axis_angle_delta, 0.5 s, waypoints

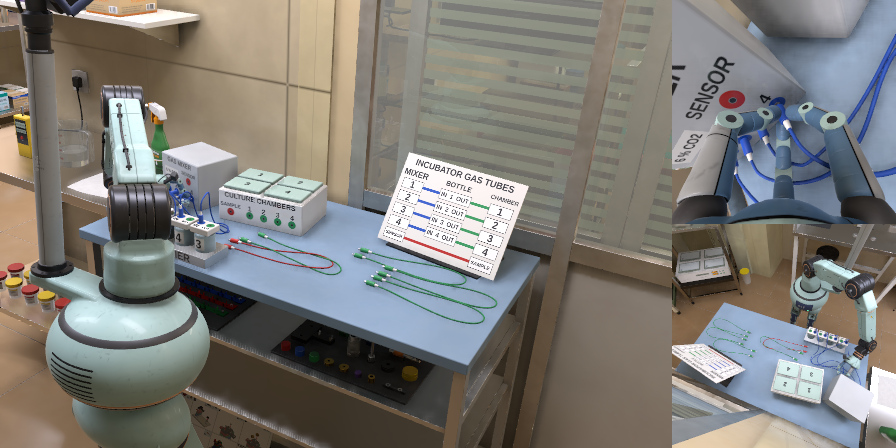R 562 386 40, 81 -27 -52, -56 -7 -83, 7, tips 0 -12 144, 10 5 145, -10 5 145. Base. Camera -963 -968 897, 80 43 -42, 49 -87 5

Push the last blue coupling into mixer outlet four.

position: 1.0 -0.3 -0.4; rotation: -0.25 -0.65 -0.72 0.7; gripper: 0.8; thumb: 0.0 1.6 -1.0; index: -2.4 -1.3 -1.7; middle: 2.5 -1.4 -1.8
base: 0.0 0.0 0.0
